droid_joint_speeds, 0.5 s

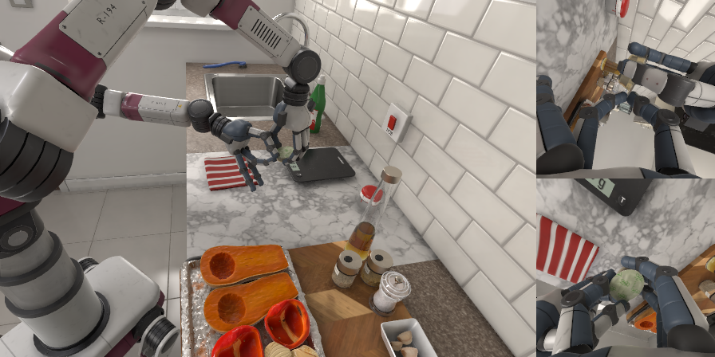R joints 126 -11 -36 85 -142 58 -126, 551 -368 1057, -6 -2 -100, -6 -100 3, 26, tips 0 -22 143, 23 3 144, 0 22 145, -23 14 146. L joints 61 -9 105 61 122 25 -52, 508 -349 1065, 3 -99 -16, 27 -14 95, 0, tips 0 9 144, 23 -99 132, 0 -4 145, -23 -99 132. Torso joints 287. Camera -30 -637 1490, 68 37 -63, 54 -84 9

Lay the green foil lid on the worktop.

[0.00, 0.00, 0.00, 0.00, 0.00, 0.00, 0.00, 0.92, 0.000, 0.000, 0.001, 0.000, 0.002, 0.001, 0.000, -0.004, -0.001, 0.000, -0.003, -0.001, 0.03, 0.01, -0.01, 0.03, -0.01, -0.01, 0.04, 1.00, 0.000, 0.000, -0.001, 0.000, 0.019, 0.012, 0.000, 0.002, -0.001, 0.000, 0.019, 0.012, 0.000]
